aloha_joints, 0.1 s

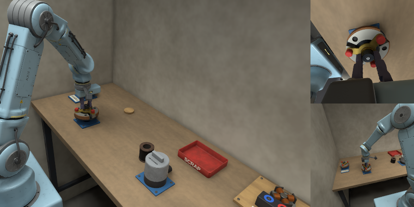R joints -23 19 8 118 -17 50 -71, 424 204 88, 0 0 -100, 100 1 0, 25. Torso joints 431. Camera -22 -714 633, 62 64 -46, 75 -66 9
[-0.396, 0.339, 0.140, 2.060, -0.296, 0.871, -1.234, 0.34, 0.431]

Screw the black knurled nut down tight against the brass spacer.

[-0.485, 0.344, 0.042, 2.048, -0.249, 0.875, -0.820, 0.00, 0.431]
